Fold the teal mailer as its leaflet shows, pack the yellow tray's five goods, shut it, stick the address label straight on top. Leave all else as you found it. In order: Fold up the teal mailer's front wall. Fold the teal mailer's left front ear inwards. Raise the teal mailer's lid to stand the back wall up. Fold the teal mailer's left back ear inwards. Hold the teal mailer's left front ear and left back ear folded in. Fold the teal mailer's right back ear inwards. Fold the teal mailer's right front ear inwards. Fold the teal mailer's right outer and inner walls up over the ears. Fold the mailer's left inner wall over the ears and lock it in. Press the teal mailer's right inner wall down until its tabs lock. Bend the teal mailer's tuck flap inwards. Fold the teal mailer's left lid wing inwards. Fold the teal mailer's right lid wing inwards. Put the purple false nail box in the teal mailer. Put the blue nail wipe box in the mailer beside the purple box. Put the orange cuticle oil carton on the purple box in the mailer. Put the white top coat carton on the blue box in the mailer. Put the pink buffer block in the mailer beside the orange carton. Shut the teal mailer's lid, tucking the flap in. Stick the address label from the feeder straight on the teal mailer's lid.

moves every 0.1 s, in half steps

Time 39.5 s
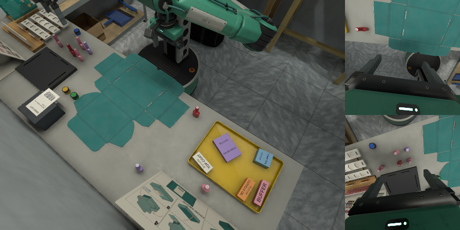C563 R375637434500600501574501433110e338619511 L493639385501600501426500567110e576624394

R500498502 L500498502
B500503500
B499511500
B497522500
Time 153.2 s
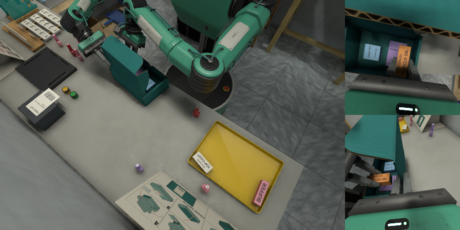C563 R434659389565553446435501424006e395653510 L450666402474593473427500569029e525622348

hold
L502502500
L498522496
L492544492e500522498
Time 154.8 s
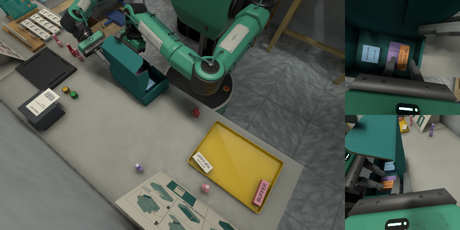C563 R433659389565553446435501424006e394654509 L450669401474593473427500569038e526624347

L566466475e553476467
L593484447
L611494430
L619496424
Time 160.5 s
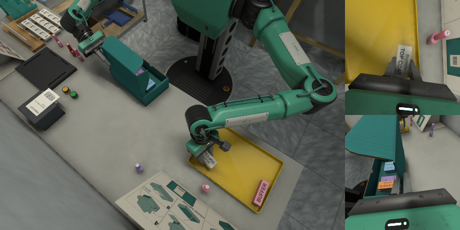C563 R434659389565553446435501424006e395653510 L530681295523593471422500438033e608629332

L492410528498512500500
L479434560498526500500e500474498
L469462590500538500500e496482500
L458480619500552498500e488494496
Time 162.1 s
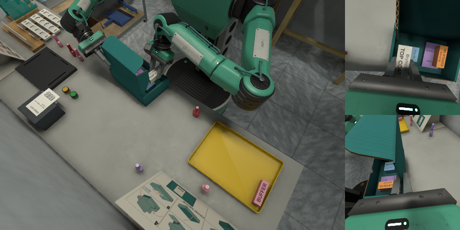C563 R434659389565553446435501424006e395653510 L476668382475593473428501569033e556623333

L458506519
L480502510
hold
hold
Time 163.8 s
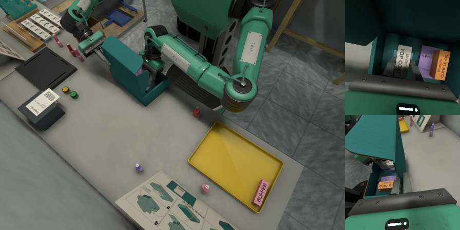C563 R434659389565553446435501424006e395653510 L468681382474593473428500569047e551631335

hold
hold
hold
hold
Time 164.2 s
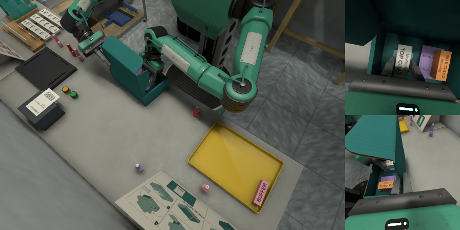C563 R434659389565553446435501424006e395653510 L468682383474593473428500569042e551631335

L502492502
L504464502
L506436502e500460498
L522432504
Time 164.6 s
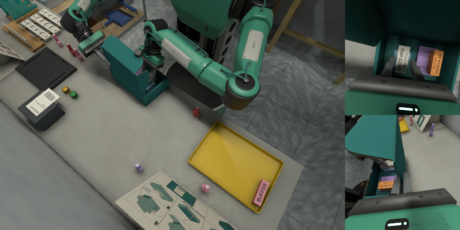C563 R434659389565553446435501424006e395653510 L469672383474593473428500569042e551627334

L542444503
L574464481
L603482456
L615492430500498500500e652498474
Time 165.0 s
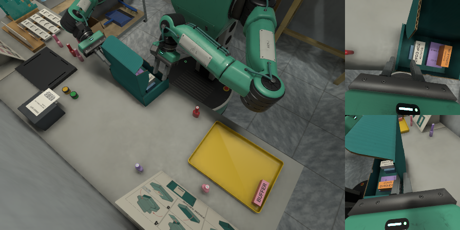C563 R434659389565553446435501424006e394654509 L487666376474593473428500569042e566623331

L619498408500496500500
L614502390500494500500
L608506382500494498500
L606506378500494498500e669508541
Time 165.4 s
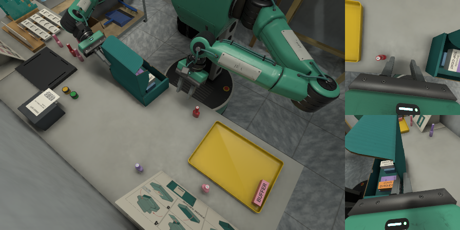C563 R434659389565553446435501424006e395653510 L511666352475593472425500566042e606625331

L606504376500492500503e657500552
L604502378498492500500e635500560
L606504376498492500500e615502562
L604504380500492500500e591500559
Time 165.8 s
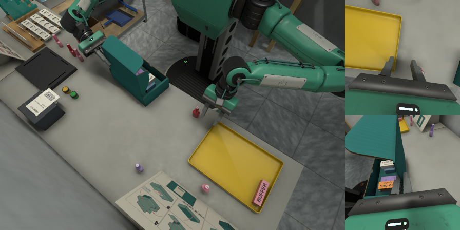C563 R434659389565553445435501424006e395653510 L535668324476593471421499562045e638625345

L602504380500492498500
L602504378498494498500
L604504378498494500500
L604502378498492500503
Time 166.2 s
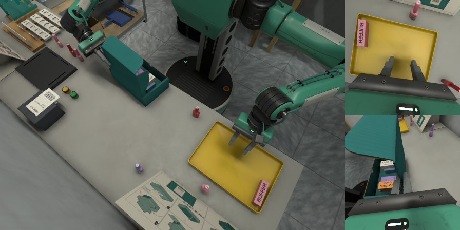C563 R434659389565553446435501424006e395653510 L558669297478593470418499558045e652625356

L600502380498492500500
L592502391500494500500
L575500409498494500500
L551500437
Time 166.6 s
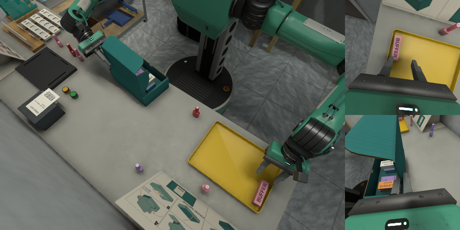C563 R434659389565553446435501424006e395653510 L578670274479593469416499554048e654625358

L529500462
L510498484
hold
L498496502
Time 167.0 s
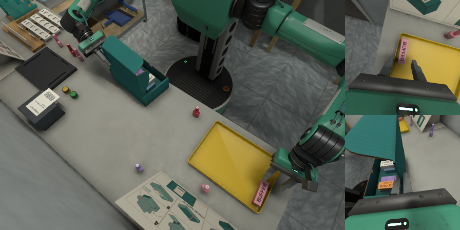C563 R434659389565553446435501424006e395653510 L580670271480593468416500554048e654625358

L500496502500498500500
hold
hold
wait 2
L498496504
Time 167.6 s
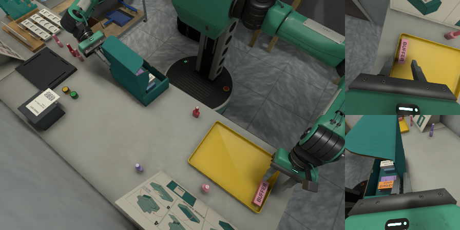C563 R434659389565553446435501424006e395653510 L580670270480593468415500553048e653625358

L496496504
hold
hold
hold
L490518488500500500460
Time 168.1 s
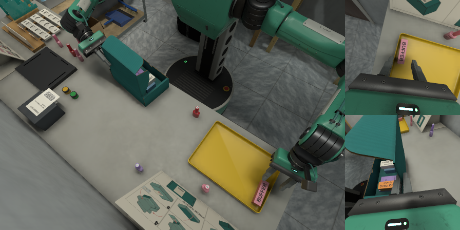C563 R434659389565553446435501424006e395653510 L580670271480593468415500553048e653625357

L480538474500500500460
L477548468500500500465
L480544470
L488536484
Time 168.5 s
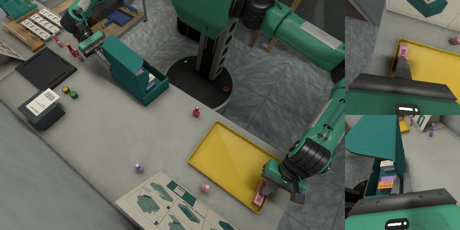C563 R434659389565553446435501424006e395653510 L576680264480593469415499553000e647627352

L494528498
L492514508e496496494
L484504514
L478504516
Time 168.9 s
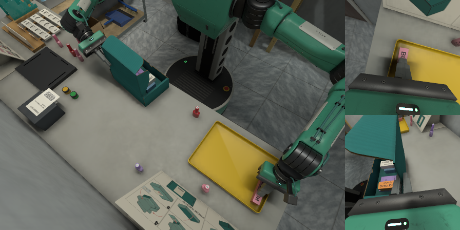C563 R434659389565553446435501424006e395653510 L573683264480593468415500553000e646626351

L478500518500500498540
L486478514500500500540
L498456510500500500540
L506448510500500500519
